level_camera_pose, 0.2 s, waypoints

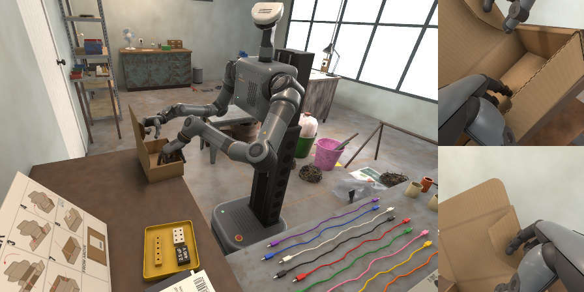R -308 487 939, 12 42 -90, -91 -32 -27, 30, tips 17 13 123, 26 76 125, 6 43 75, -13 40 67. L -198 600 878, 0 100 1, 95 0 30, 72, tips 17 13 122, 29 -106 123, 6 -44 75, -13 -40 67. Base. Camera 614, 2 49 87, 100 -4 0
R423622485512542410409468473030t500500500i500500500m500500500r500500500 L451650470500600501595500530072t500500500i500500500m500500500r500500500 B500500500

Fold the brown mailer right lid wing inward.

R419624477501542409413456478031t500501500i500501500r500500499 L451652469502600503595497531057i498515504
